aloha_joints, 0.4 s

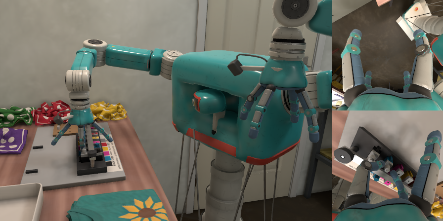R joints 85 66 -82 108 -85 78 -3, 451 -261 82, 0 1 -100, -47 -88 -1, 21, tips 0 -17 123, 92 0 112, 0 17 123, -91 0 113. L joints 100 94 -61 124 -57 104 -32, 317 333 301, 1 1 -100, 0 -100 -1, 126, tips 0 73 123, 73 0 123, 0 -73 123, -73 0 123. Torso joints 380. Base. Camera 817 598 488, -62 -73 -30, -77 64 3
[1.749, 1.649, -1.071, 2.169, -0.992, 1.811, -0.564, 1.00, 0.000, 0.073, 0.123, 0.073, 0.000, 0.123, 0.000, -0.073, 0.123, -0.073, 0.000, 0.123, 1.480, 1.159, -1.433, 1.888, -1.487, 1.361, -0.058, 0.16, 0.000, -0.017, 0.123, 0.092, 0.000, 0.112, 0.000, 0.017, 0.123, -0.091, 0.000, 0.113, 0.380, 0.000, 0.000, 0.000]

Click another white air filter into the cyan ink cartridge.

[1.749, 1.649, -1.071, 2.170, -0.991, 1.811, -0.564, 1.00, 0.000, 0.073, 0.123, 0.073, 0.000, 0.123, 0.000, -0.073, 0.123, -0.073, 0.000, 0.123, 1.487, 1.163, -1.428, 1.890, -1.479, 1.369, -0.058, 0.17, 0.000, -0.017, 0.123, 0.096, 0.000, 0.109, 0.000, 0.018, 0.123, -0.095, 0.000, 0.109, 0.380, 0.000, 0.000, 0.000]
